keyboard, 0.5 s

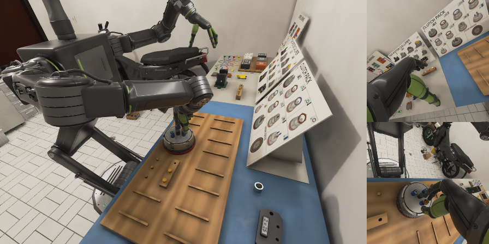R -28 399 493, 2 100 0, -44 1 90, 23, tips 15 28 125, 24 66 126, 6 65 125, -10 40 66, -21 39 60. L 80 189 863, 0 100 0, -97 0 24, 96, tips 15 12 123, 21 -106 124, 4 -106 125, -13 -107 122, -28 -104 102. Base. Camera 505, -4 60 80, 100 7 0

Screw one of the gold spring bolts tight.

R> r1 w2 k1 q63 j1 L> w1
